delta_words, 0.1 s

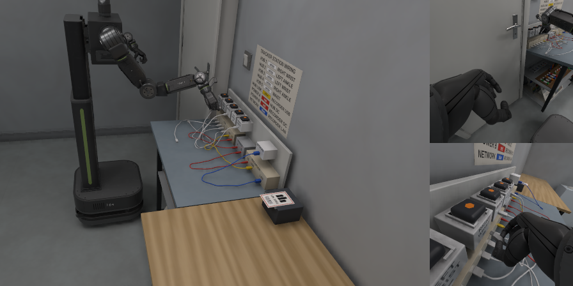R 89 724 1649, 43 89 13, 30 0 -95, 1, tips 16 29 90, 15 47 92, 6 38 52, -9 36 47, -19 35 42. L -454 662 2176, 3 85 -53, -100 0 -6, 11, tips 14 -23 90, 14 -56 91, 5 -36 62, -9 -34 56, -18 -33 50. Base. Camera 843, 5 49 87, 100 -10 0

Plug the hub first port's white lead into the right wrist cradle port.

R right 0 tipaway 0 close 1t499508496i502489493m500501500r500500500l500500500 L right 0 close 1t500500500i500500500m500500500r500500500l501500500 B500500500
